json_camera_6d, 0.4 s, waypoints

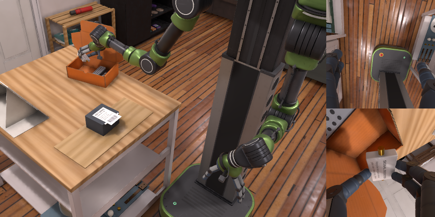R -443 -303 1787, -73 35 59, -62 5 -79, 37, tips 0 -25 145, 12 32 146, -12 26 146. L 218 288 1152, -9 80 59, -81 -41 42, 126, tips 0 75 145, 12 -74 147, -12 -74 147. Base. Camera 1051, 6 -78 -63
{"right": {"position": [-0.443, -0.303, 1.787], "rotation": [0.306, 0.936, -0.176, -0.616, 0.054, -0.786], "gripper": 0.037, "thumb": [0.000, -0.025, 0.145], "index": [0.012, 0.032, 0.146], "middle": [-0.012, 0.026, 0.146]}, "left": {"position": [0.218, 0.288, 1.152], "rotation": [-0.579, 0.442, -0.685, -0.810, -0.407, 0.422], "gripper": 0.126, "thumb": [0.000, 0.075, 0.145], "index": [0.012, -0.074, 0.147], "middle": [-0.012, -0.074, 0.147]}, "base": [0.000, 0.000, 0.000]}

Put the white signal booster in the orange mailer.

{"right": {"position": [-0.456, -0.307, 1.809], "rotation": [0.777, 0.629, 0.029, -0.396, 0.523, -0.755], "gripper": 0.022, "thumb": [0.000, -0.014, 0.142], "index": [0.012, 0.026, 0.145], "middle": [-0.012, 0.014, 0.143]}, "left": {"position": [0.219, 0.288, 1.152], "rotation": [-0.579, 0.443, -0.685, -0.810, -0.408, 0.421], "gripper": 0.126, "thumb": [0.000, 0.075, 0.146], "index": [0.012, -0.074, 0.147], "middle": [-0.012, -0.074, 0.147]}, "base": [0.000, 0.000, 0.000]}
